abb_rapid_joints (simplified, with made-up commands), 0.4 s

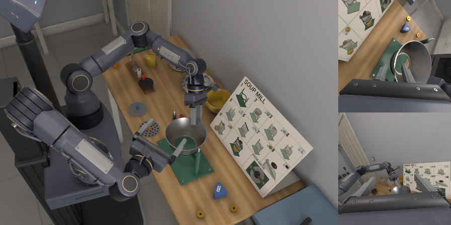R joints 36 -20 -18 127 66 86 68, 316 -277 425, 72 69 -7, 67 -72 -20, 110. L joints 16 70 66 80 129 -65 3, 506 -63 172, -12 -54 -84, -73 -52 44, 38. Torso joints 539. Base. Camera 152 -863 1225, 19 63 -76, 96 -28 0
T_ROB_R: MoveAbsJ [36.5,-19.9,-17.6,127.3,66.4,86.5,68.5], v10, fine, tool0;
T_ROB_R: g_MoveTo 110.0;
T_ROB_L: MoveAbsJ [15.8,70.3,66.3,80.2,128.7,-65.5,2.5], v10, fine, tool0;
T_ROB_L: g_MoveTo 37.9;
Set_torso [538.9];
Set_base [0.0,0.0,0.0];

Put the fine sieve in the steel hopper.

T_ROB_R: MoveAbsJ [36.5,-20.0,-17.6,127.2,66.4,86.5,68.7], v10, fine, tool0;
T_ROB_L: MoveAbsJ [24.0,61.6,69.2,87.9,128.9,-69.1,4.6], v200, fine, tool0;
Set_torso [538.1];
Set_base [0.0,-0.1,0.0];
